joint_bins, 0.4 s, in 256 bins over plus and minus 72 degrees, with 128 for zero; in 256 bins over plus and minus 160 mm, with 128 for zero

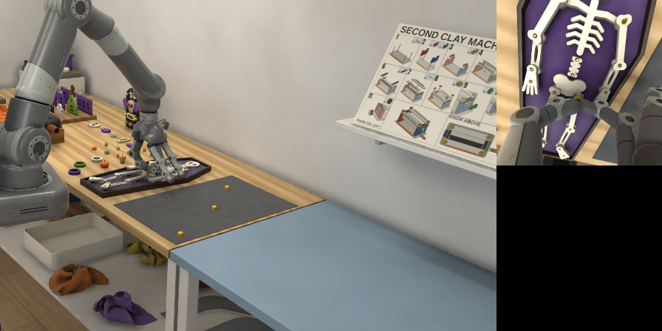R joints -30 21 -9 117 -8 49 69, 493 178 38, 1 0 -100, 45 -89 0, 0, tips 0 -11 156, 30 121 161, 0 8 159, -30 121 160. Torso joints 647. Base. Camera -275 -1666 786, 50 80 -34, 86 -51 7

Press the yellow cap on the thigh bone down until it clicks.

128 130 128 128 129 125 128 0 128 129 127 128 119 135 128 126 127 128 118 136 127 128 128 128
